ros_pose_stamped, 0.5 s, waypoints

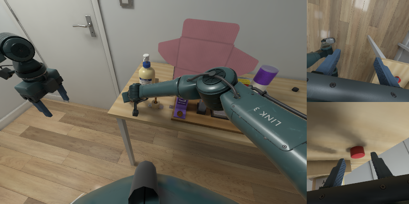R 651 84 34, 67 20 -72, -29 96 -1, 56. L 461 330 180, 0 0 -100, 96 -28 -1, 74. Base. Head -3 44. Camera 111 -4 521, 71 -4 -70, -5 -100 0
right_pose: {position: {x: 0.6512, y: 0.0838, z: 0.0344}, orientation: {x: -0.138, y: 0.916, z: 0.053, w: 0.372}}
right_gripper: {position: 0.0559}
left_pose: {position: {x: 0.4611, y: 0.3297, z: 0.1796}, orientation: {x: -0.801, y: -0.599, z: 0.001, w: 0.002}}
left_gripper: {position: 0.0740}
base: {forward: 0.0000, left: 0.0000, turn_left: 0.000}
head: {pan: -0.049, tilt: 0.774}

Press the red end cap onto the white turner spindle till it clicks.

right_pose: {position: {x: 0.6661, y: 0.0882, z: 0.0188}, orientation: {x: -0.138, y: 0.916, z: 0.054, w: 0.373}}
left_pose: {position: {x: 0.4610, y: 0.3297, z: 0.1795}, orientation: {x: -0.801, y: -0.599, z: 0.001, w: 0.002}}
base: {forward: 0.0000, left: 0.0002, turn_left: 0.000}
